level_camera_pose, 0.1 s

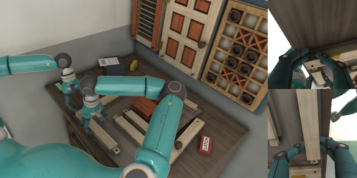R -129 706 565, 1 100 0, -75 1 -66, 32, tips 0 -25 145, 12 23 147, -12 25 146. L -220 708 680, 23 94 -25, 90 -11 43, 18, tips 0 18 146, 12 -17 147, -12 -17 147. Base. Camera 742, 4 65 76, 100 -6 0
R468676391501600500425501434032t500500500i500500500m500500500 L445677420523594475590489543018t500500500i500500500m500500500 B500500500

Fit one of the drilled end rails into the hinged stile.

R467677392502600500425501434017t500532484i500473489m500473490 L445677420523594475590489543019
